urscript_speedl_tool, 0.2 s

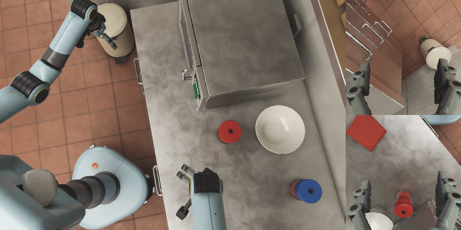R 65 896 -49, 0 100 0, -83 0 56, 104. L -308 1050 515, 0 100 0, -83 0 56, 104. Camera 1994, -2 98 19, 100 2 0

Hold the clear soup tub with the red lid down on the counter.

speedl(in_tool([0.002, 0.001, 0.053, 0.00, 0.00, 0.00]), a=5) # right
rq_move(0) # right
speedl(in_tool([-0.003, 0.000, 0.050, 0.00, 0.00, 0.00]), a=5) # left
rq_move(0) # left
